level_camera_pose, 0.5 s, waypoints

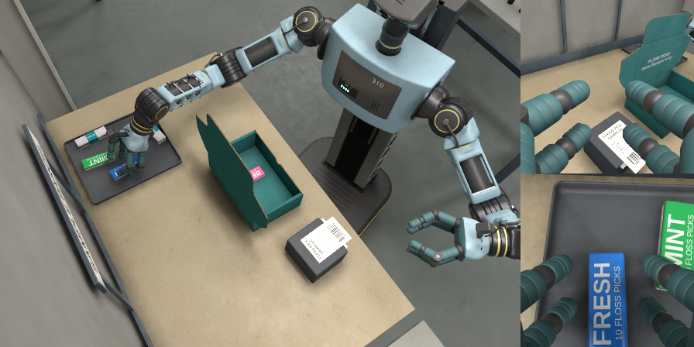R -349 1083 625, -50 79 -35, -58 0 82, 47, tips 19 -32 131, 19 32 131, -19 31 131, -19 -32 131. L 355 817 313, -96 24 13, 12 -8 99, 24, tips 19 20 131, 19 -20 131, -19 -20 131, -19 20 131. Base. Camera 1133, 4 87 48, 100 -5 0
R413771406450579465442500582047t500500500i500500500m500500500r500500500 L589704328404524513512492599024t500500500i500500500m500500500r500500500 B500500500

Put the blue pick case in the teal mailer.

R412776406450579464441500581023t500513499i500484498m500485498r500516498
